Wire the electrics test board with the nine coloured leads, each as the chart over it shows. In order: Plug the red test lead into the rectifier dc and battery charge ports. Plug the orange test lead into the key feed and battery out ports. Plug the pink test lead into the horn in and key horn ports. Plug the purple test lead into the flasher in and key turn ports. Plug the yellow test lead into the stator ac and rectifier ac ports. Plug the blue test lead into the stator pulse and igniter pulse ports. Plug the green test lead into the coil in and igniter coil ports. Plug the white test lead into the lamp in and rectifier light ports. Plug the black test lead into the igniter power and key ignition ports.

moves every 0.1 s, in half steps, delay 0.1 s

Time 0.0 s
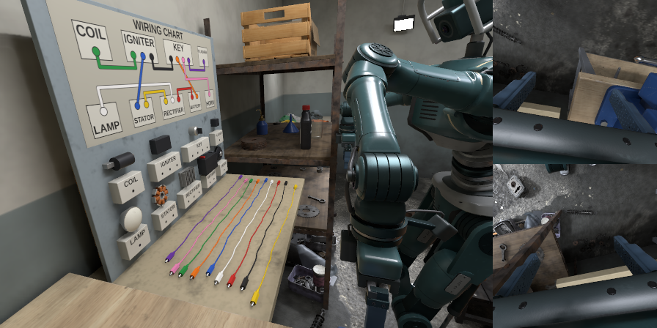C519 R597585489500600500467500406110e631538556 L544586324500600500467500406110e565497388

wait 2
L500498498
L503498494498500498500
L506496491497498495500
L508492489495496493500
L510490487495496491500e496516510
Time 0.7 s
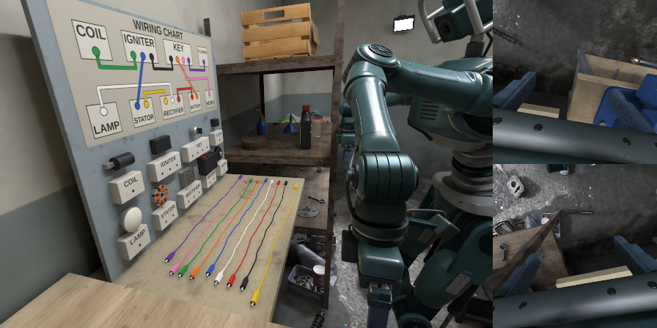C519 R597585489500600500467500406110e631538556 L544585323501600499468499405110e565497388

L512488486495496491500e495520507
L513486482492496489500e494522509
L515482480490496486500e494522509
L515478480490494484500e496524512
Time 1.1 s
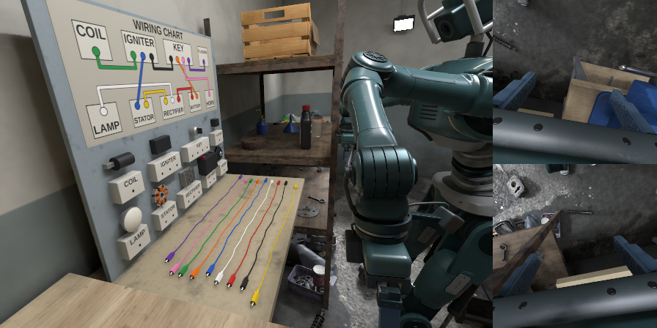C519 R597585489500600500467500406110e630538556 L547582320508599495470497404110e564501390

L517474481488492484500e496528513
L517472481485492481500e495532515
L519466481483492479500e495536515
L519462483482490477500e496538513
